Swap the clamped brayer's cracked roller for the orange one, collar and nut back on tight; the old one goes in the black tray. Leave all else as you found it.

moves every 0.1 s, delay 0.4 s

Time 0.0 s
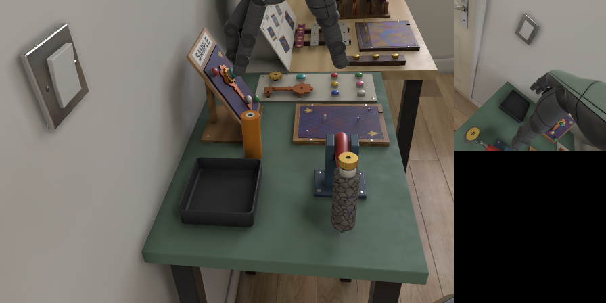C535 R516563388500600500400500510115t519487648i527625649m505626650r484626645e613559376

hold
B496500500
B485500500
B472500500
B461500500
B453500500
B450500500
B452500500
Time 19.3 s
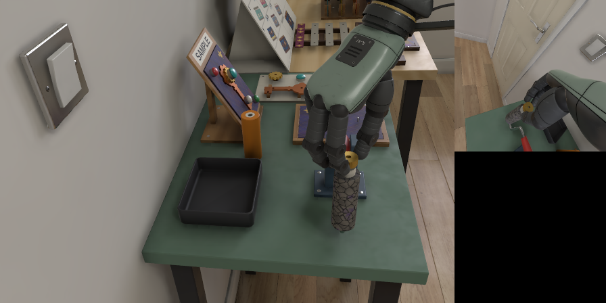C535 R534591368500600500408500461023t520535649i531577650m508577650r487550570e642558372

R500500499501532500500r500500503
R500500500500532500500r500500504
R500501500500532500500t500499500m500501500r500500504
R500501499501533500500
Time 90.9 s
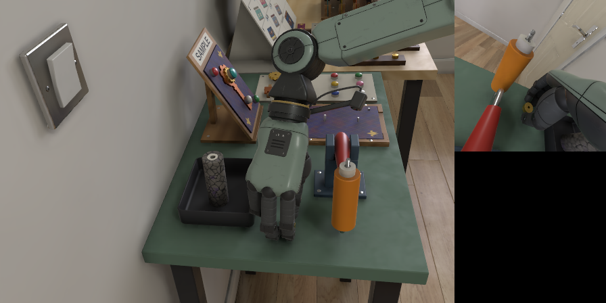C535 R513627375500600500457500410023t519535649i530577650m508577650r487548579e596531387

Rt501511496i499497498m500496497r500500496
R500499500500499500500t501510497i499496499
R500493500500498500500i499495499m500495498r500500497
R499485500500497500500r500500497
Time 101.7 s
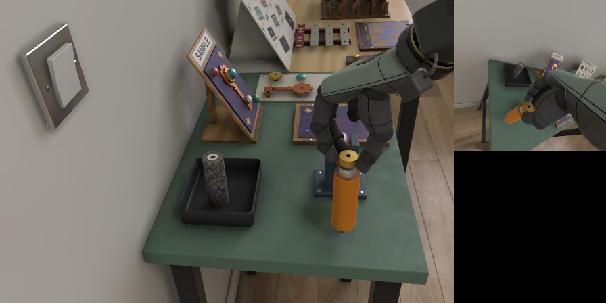C535 R534590368501600500426500567022t519536649i531578649m507576650r487551567e642557365

R499500501499468501500i500501500m501501500r500499505
R500500500499469501500r500499505
R500500500500469500500
R500500501500468500500r500500502
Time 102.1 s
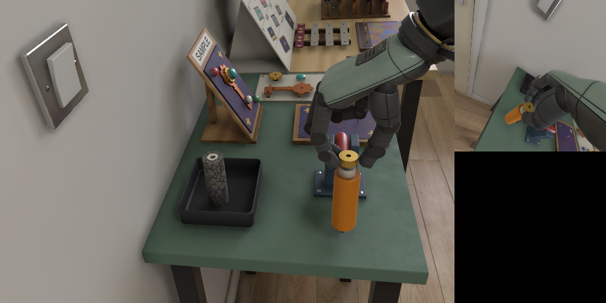C535 R534590368500600500402500521023t519535649i531577649m507577650r487549573e646558369

R499500501499468500500t500499500
R499500501499467499500r500500501
R499500501500465499500r500500501
R500500501500462499500
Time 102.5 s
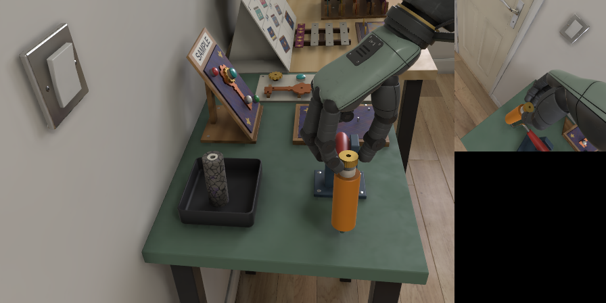C535 R534590368500600501404500473024t519535649i531578649m508578650r487548578e643558372

R500500500499460499500
R499500501499458499500t500502500m500498500
R499500501500457499500t500505500i500497500m500495500
R499499500500457499500
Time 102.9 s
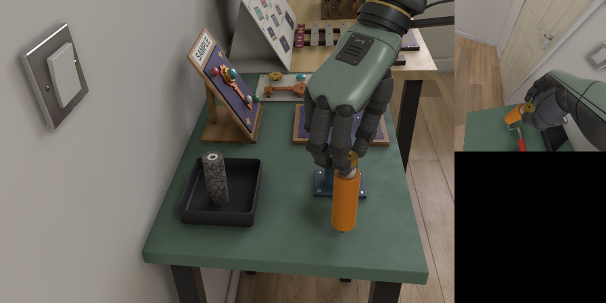C535 R534590368499600501431500428025t519534649i531578649m508578650r487548579e631554377

R499499499500469499500t500504500i500497500m500499500
Rt500502499i500501500m500499499
R501499500500498499500t501510497i499497499m500496498r500500498
Rt502516495i499493498m499493497r500500496
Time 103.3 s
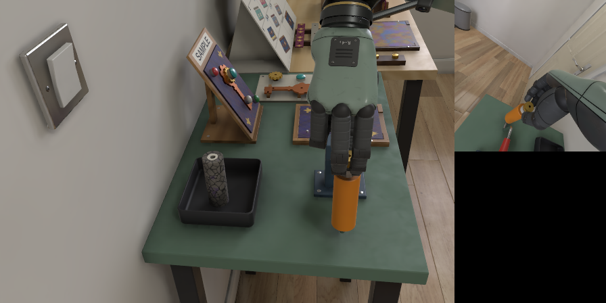C535 R534591368499600500489500401021t519537649i531577650m508576650r487548579e613545381

Rt502518494i499492498m499492497
R501499499500514499500t502519494i499492498m499491497r500500496
R501499499500532500500m500492497r500500497
R502499499500541500500t502518495r500500497
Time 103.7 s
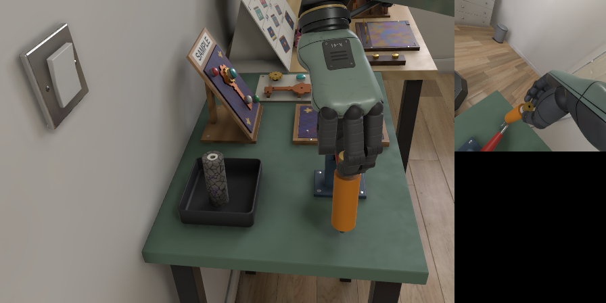C535 R533590368499600500508500400019t519538648i530576650m508575650r487548578e609543381

R502499499500544500500t502519494r500501497
R501499499500543500500r500501497
R501499499500540501500t502518495r500501497
R501499498501538501500
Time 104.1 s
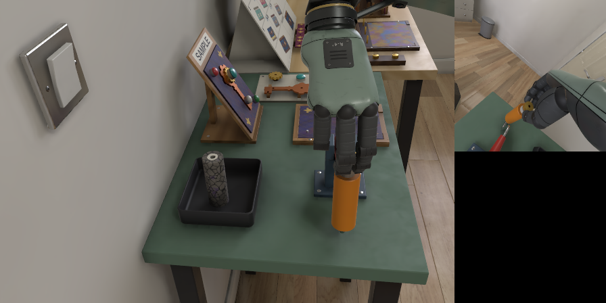C535 R533591368500600500485500401017t519539648i531576650m507573649r487548574e616547380

R500499498501537501500t502517495i499493498m500493497r500501498
R500499498500534501500t503516495i499494498
R500499499500533501500t503515495m500494497r500502498
R500499499500532500500t503514495i499495498
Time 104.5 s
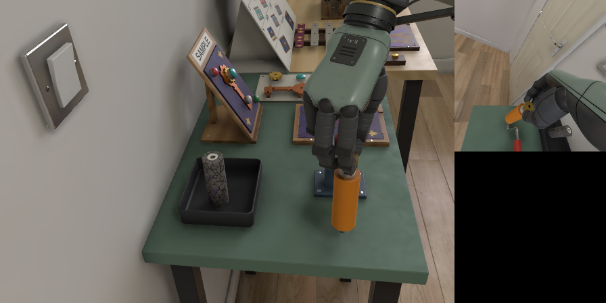C535 R534590368500600500424500435017t519539648i531575650m508574649r487549570e636556375

R500499499501532500500t503514496m500494498
R499499499501532501500t503516495i499493498m500492497
R499499499501532501500t503518494
R499499499500533500500t503519494i498492498m499491497
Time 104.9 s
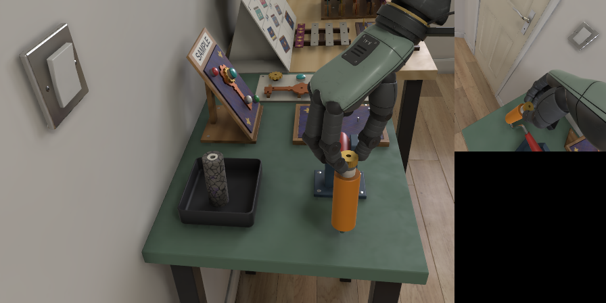C535 R534591368500600499402500482017t518539648i531576649m508574649r487551568e645558371

R499499499500533500500
R499499499501533500500
R499499499501535500500
R499499499501537500500
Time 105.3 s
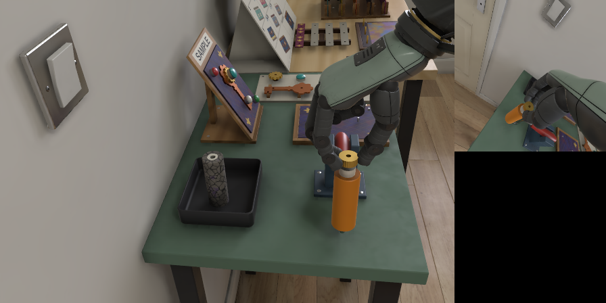C535 R534591368500600500405500530017t519539648i531575649m508574649r487552567e646558368

R498499499501538500500t502514496i499493498m500494498
R498499500500540500500t501505499i500498499m500498499
R498499500500542499500t500499500i500501500m500501500
R499499500500520499500
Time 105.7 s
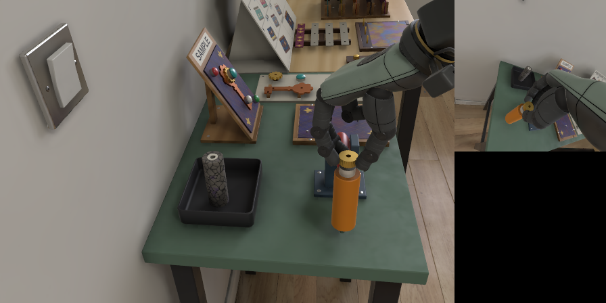C535 R534591368500600500433500574017t519539648i530576649m507573649r487552567e638556363

R499499500501485500500i500501500m500501500
R501499501500464500500t501500500i500502500
R502499501500460500500t501499500m500501500
R501500501500460500500i499500500
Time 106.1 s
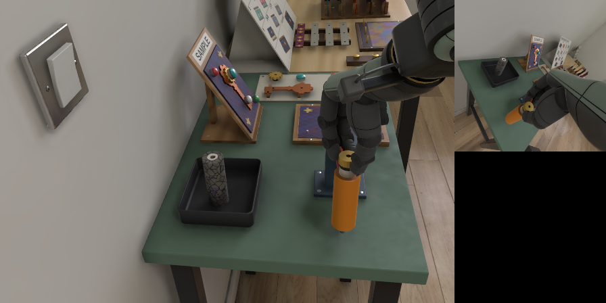C535 R533590367500600500483500599020t518537648i530576649m507575650r487552567e625551359

R499501500500462501500i500498500
R499500500500465501500i500499500m500502500r500499503
R501500501499467501500r500498504
R501500501499468501500
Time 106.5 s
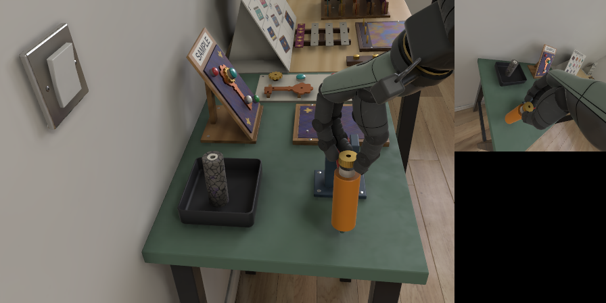C535 R534590368501600500437500578022t519536648i530578649m507576650r487552567e639556364

R500500501500468501500r500499503
R500500501500468500500t500499500m501500500r500499505
R500500501499469500500i501501500r500499506
R500500500499469500500
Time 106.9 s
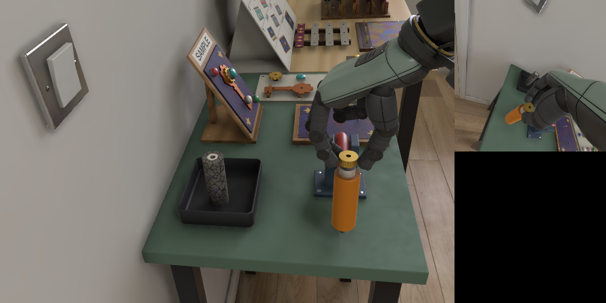C535 R534591368500600500406500535023t519535648i530577649m507578650r487550570e646558368

R500500500499468500500r500500503
R500500501499468500500r500500502
R499500501499467500500r500500502
R499500501499465499500
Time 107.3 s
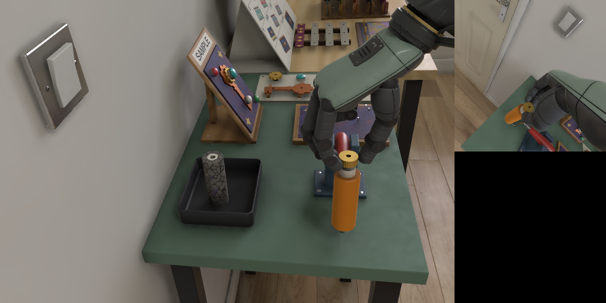C535 R534590368500600501401500486024t519535648i531578649m508578650r487549576e645558371

R499500501500463499500
R499500501500460499500
R500499501499458499500t500501500m500498500
R500499500499457499500t500504500i500497500m500495500
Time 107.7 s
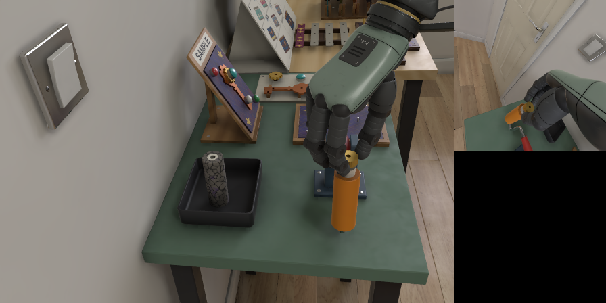C535 R534591368499600500420499440025t519534648i531578649m508578650r487549579e635555375

R499500500500457499500
R499499500500479499500t500504501i500496501m499500500
R500499500500516499500t500501499i499501500m500499499
R502500500500538499500t501508498i499497499m500496498r500500498
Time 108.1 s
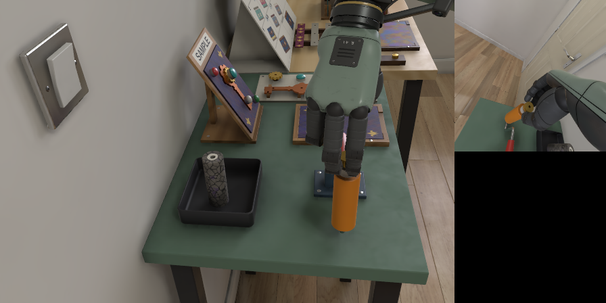C535 R534591368499600500471500404024t519535648i531578649m508577650r487549579e618548380

R503500499500543500500t502514495i499494497m500492497r500500496
R502499499500543500500t503518494i499491497m499490496
R501500499500541500500r500500497
R501499498500539500500t503517495m500489496r500500497
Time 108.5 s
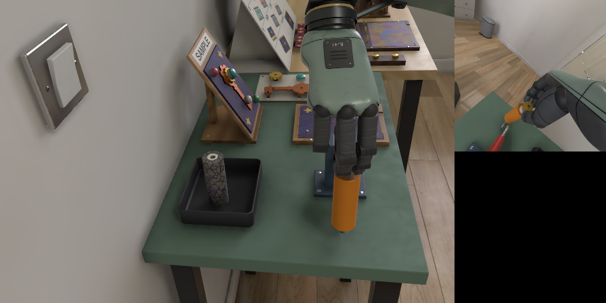C535 R533591368500600500478500402020t519537649i531577650m508575650r487549579e620549380

R501499499500537501500m500491497r500500497
R500499499500535501500r500501497
R500499498500533501500r500501497
R500499498501532501500
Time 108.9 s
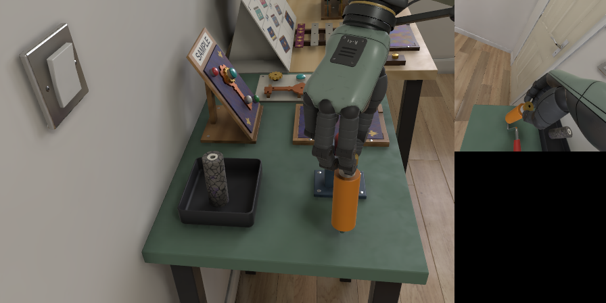C535 R534591368501600500425500434016t519539648i531575649m507573649r487549575e636556375

R500499498501532500500r500501497
R500499498500532500500
R500499499500532501500
R499499499500533501500r500501498
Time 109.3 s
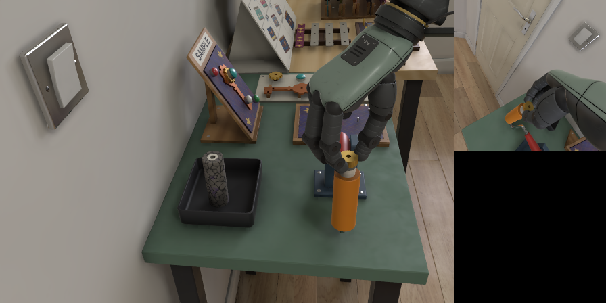C535 R534591368500600500402500480016t519539648i531575649m508573650r487550571e645558371

R499499498500533500500
R499499498501533500500
R499499499501535500500
R499499499500537500500
